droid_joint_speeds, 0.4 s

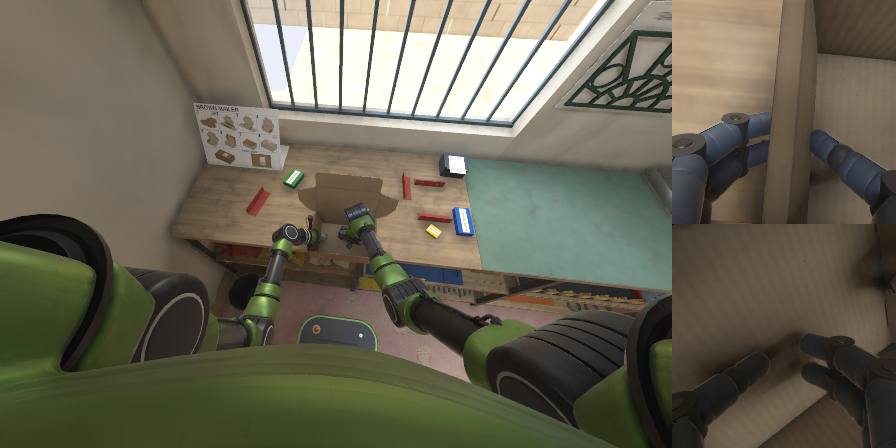R joints -26 16 63 -11 -91 -44, 513 12 25, 14 39 -91, 30 86 42, 22, tips 0 -19 144, 12 19 147, -12 19 146. L joints 1 -6 85 47 -61 61, 511 160 28, 48 1 -88, 1 -100 -1, 20, tips 0 25 143, 12 -13 144, -12 -12 144. Torso joints 762. Base. Camera 90 8 949, 47 6 -88, 12 -99 0

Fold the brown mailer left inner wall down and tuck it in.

[0.00, 0.00, 0.00, 0.00, 0.00, 0.00, 0.59, 0.000, 0.002, 0.000, 0.000, 0.000, 0.000, 0.000, 0.000, 0.000, 0.15, 0.05, -0.10, 0.24, -0.20, -0.25, 1.00, 0.000, -0.008, -0.004, 0.000, 0.003, 0.001, 0.000, 0.000, 0.000, 0.000, 0.000, 0.000, 0.000]
